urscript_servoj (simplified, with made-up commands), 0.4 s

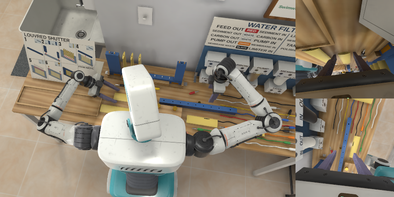R joints 86 71 -62 119 -79 112 -38, 360 -330 987, 0 0 -100, -100 4 0, 70. L joints 23 53 -27 97 103 -81 104, 406 196 797, -7 -74 -67, 100 -10 0, 70. Torso joints 306. Base. Camera -210 -33 2106, 42 2 -91, 7 -100 0
right: servoj([1.4986, 1.2456, -1.0823, 2.0813, -1.3740, 1.9479, -0.6645])
right: rq_move(116)
left: servoj([0.3931, 0.9281, -0.4759, 1.6971, 1.7985, -1.4092, 1.8158])
left: rq_move(116)
set_torso([0.306])
set_base([0.000, 0.000, 0.0000])

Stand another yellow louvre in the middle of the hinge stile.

left: rq_move(180)
set_base([0.000, 0.000, 0.0002])
